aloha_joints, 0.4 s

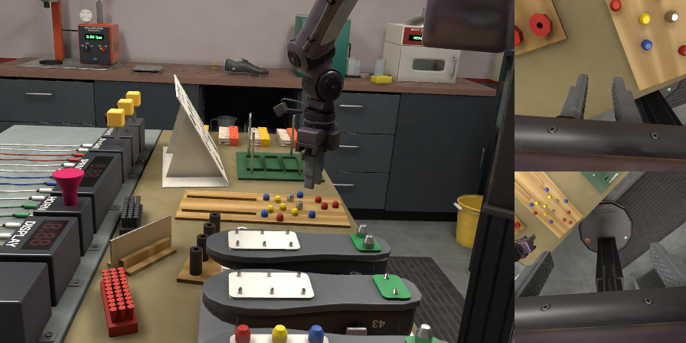R joints 148 11 -101 98 -84 55 174, 376 24 589, 0 0 -100, 0 -100 0, 110. L joints -5 90 -40 128 -51 -27 124, 249 350 127, 0 1 -100, 10 -100 -1, 27. Torso joints 938. Base. Camera -238 1269 487, 54 -78 -32, -81 -58 5
[-0.086, 1.571, -0.701, 2.231, -0.896, -0.470, 2.168, 0.25, 2.577, 0.198, -1.759, 1.706, -1.465, 0.967, 3.040, 1.00, 0.938, 0.000, 0.000, 0.000]

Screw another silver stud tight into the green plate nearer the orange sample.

[0.096, 1.070, -0.688, 1.978, -1.234, -0.697, 2.333, 0.25, 2.577, 0.198, -1.759, 1.706, -1.465, 0.968, 3.040, 1.00, 0.938, 0.000, 0.000, 0.000]
